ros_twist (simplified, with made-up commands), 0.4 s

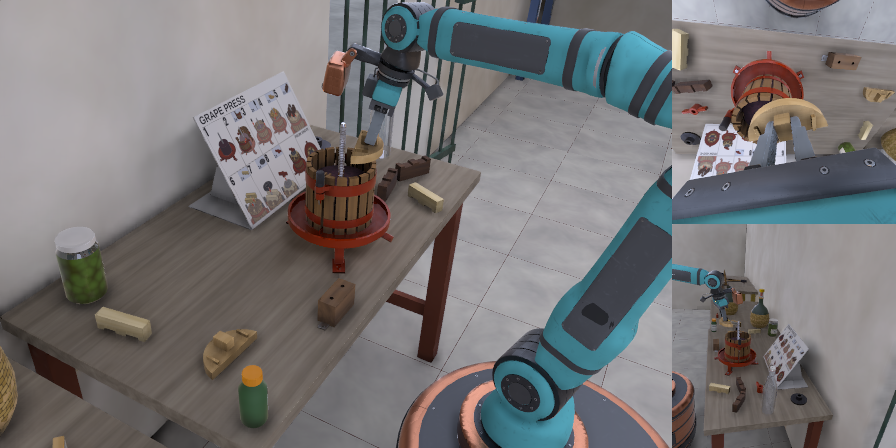R 493 60 297, 19 15 -97, -60 80 0, 21. Camera -298 899 837, 61 -58 -55, -67 -74 4

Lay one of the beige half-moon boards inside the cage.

twist: {linear: {x: 0.081, y: -0.020, z: -0.096}, angular: {x: 0.01, y: 0.00, z: -0.46}}
gripper: {position: 0.000}
